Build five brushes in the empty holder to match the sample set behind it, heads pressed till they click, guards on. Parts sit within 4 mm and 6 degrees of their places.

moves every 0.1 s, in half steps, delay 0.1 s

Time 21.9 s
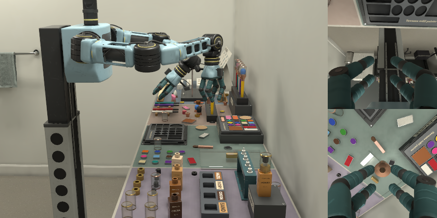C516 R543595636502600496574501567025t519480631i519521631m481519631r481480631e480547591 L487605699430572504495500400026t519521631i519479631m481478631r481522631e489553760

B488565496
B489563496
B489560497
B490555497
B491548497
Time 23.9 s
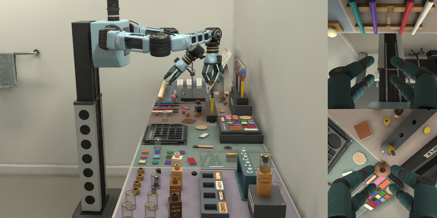C516 R556595723502600495576502565025t519480631i519521631m481519631r481480631e490547680 L502605788430571505493500400026t519521631i519479631m481478631r481522631e504553849

B506512500
hold
hold
hold
hold
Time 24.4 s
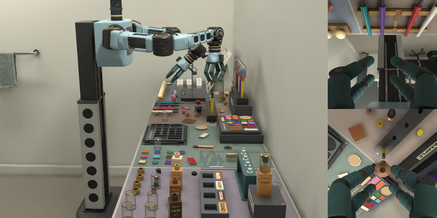C516 R558595726502600496576501565025t519480631i519521631m481519631r481480631e493547686 L504605791430572505493500400026t519521631i519479631m481478631r481522631e508553855

hold
hold
hold
hold
hold
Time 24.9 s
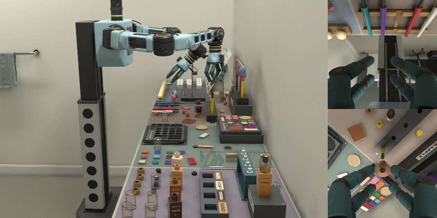C516 R558595727502600495576502565025t519480631i519521631m481519631r481480631e494547687 L505605792430572505493500400026t519521631i519479631m481478631r481522631e508553855

hold
hold
R498518502
R498536502
R498548502
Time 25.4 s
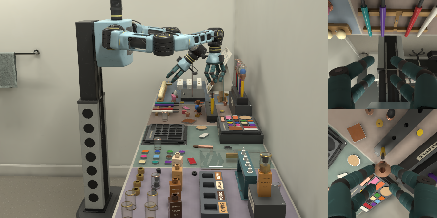C516 R558597727502600495576502565025t519480631i519521631m481519631r481480631e494547687 L505605792430572505493500400026t519521631i519479631m481478631r481522631e508553855

R500548502
R498542500
R498536500
R496538500
R496542500
